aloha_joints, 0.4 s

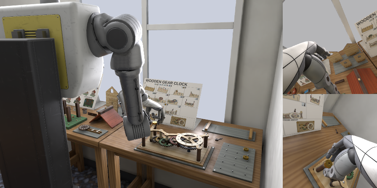R joints 14 2 -27 91 -29 -109 96, 540 -207 95, 0 0 -100, 27 -96 0, 29, tips 15 28 134, 25 73 135, 6 73 135, -11 44 71. L joints 80 66 -88 123 47 -66 88, 650 204 369, 0 0 -100, -100 0 0, 104, tips 9 10 133, 25 -112 135, 6 -113 135, -11 -113 131. Torso joints 910. Base. Camera -565 -525 607, 90 32 -29, 33 -94 -2
[1.390, 1.158, -1.540, 2.144, 0.815, -1.144, 1.529, 1.00, 0.009, 0.010, 0.133, 0.025, -0.112, 0.135, 0.006, -0.113, 0.135, -0.011, -0.113, 0.131, 0.240, 0.033, -0.476, 1.595, -0.513, -1.909, 1.677, 0.28, 0.015, 0.028, 0.134, 0.025, 0.073, 0.135, 0.006, 0.073, 0.135, -0.011, 0.044, 0.071, 0.910, 0.000, 0.000, 0.000]

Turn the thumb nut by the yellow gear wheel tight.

[1.388, 1.156, -1.541, 2.140, 0.814, -1.142, 1.528, 1.00, 0.009, 0.010, 0.133, 0.025, -0.112, 0.135, 0.006, -0.113, 0.135, -0.011, -0.113, 0.131, 0.127, 0.367, -0.636, 1.894, -0.200, -1.459, 1.105, 0.28, 0.015, 0.029, 0.133, 0.025, 0.073, 0.135, 0.006, 0.073, 0.135, -0.011, 0.044, 0.071, 0.911, 0.000, 0.000, 0.000]
